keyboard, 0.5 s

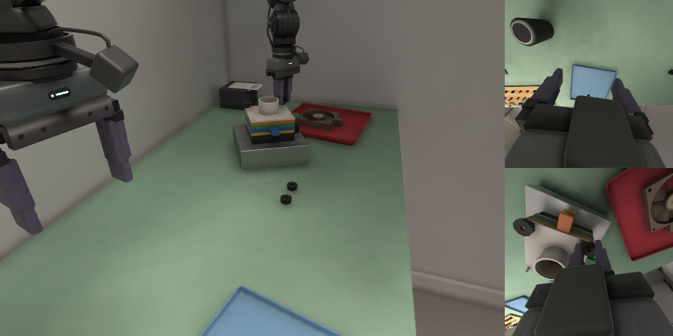R 85 303 950, 0 100 0, 74 0 67, 24. L -186 185 281, 0 100 0, 53 0 85, 94. Base. Camera 453, -1 50 87, 100 2 0

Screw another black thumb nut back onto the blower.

R> z15
